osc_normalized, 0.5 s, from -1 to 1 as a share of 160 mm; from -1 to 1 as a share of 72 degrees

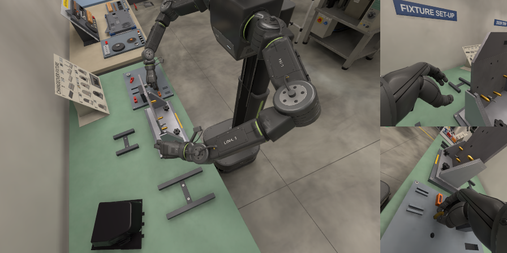R 473 -233 922, 0 0 -100, 34 94 0, 3, tips 11 31 104, 21 48 106, 5 47 105, -8 34 53, -17 33 48. L 538 303 1096, 11 -69 -71, -93 19 -33, 30, tips 12 -18 104, 20 -61 106, 5 -61 106, -8 -34 55, -18 -33 50. Base. Camera 518 687 1701, -13 -56 -82, -92 37 -11

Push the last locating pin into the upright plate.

[-0.006, 0.192, 0.377, 0.021, -0.094, -0.023, 1.00, 0.007, 0.001, 0.004, -0.004, -0.011, 0.000, 0.000, 0.000, 0.000, 0.001, -0.001, -0.018, -0.004, 0.000, -0.021, 0.000, 0.000, 0.000, 0.000, 0.000, 0.000, 0.25, 0.000, 0.000, 0.000, 0.000, 0.000, 0.000, 0.000, 0.000, 0.000, 0.000, 0.000, 0.000, 0.000, 0.000, 0.000, 0.000, 0.000, 0.000]
